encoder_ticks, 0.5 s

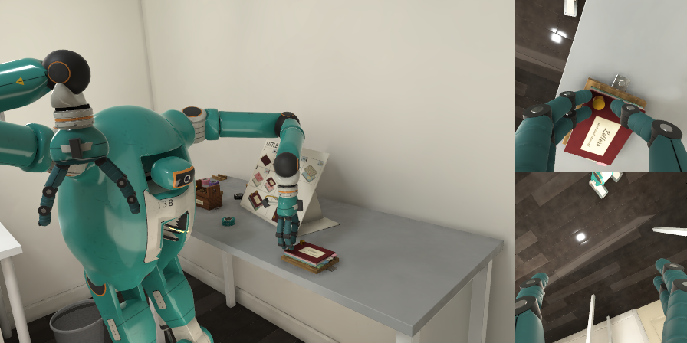R joints 89 110 -57 121 117 -99 -9, 310 -384 326, 1 0 -100, 68 73 1, 126, tips 0 -75 146, 12 74 147, -12 74 147. L joints 79 59 -79 111 -99 77 163, 414 174 52, 0 0 -100, -6 100 0, 22, tips 0 20 145, 12 -19 147, -12 -19 147. Torso joints 478. Base. Camera 905 -796 539, -50 83 -24, 86 51 -6
3062,3297,1401,3427,3381,919,1940,126,0,-75,146,12,74,147,-12,74,147,2946,2718,1149,3316,918,2924,3907,22,0,20,145,12,-19,147,-12,-19,147,478,0,0,2048

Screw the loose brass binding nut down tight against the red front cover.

3062,3296,1400,3427,3381,920,1940,126,0,-75,146,12,74,147,-12,74,147,2941,2717,1152,3315,914,2926,3963,13,0,15,145,12,-14,147,-12,-14,147,478,0,0,2048
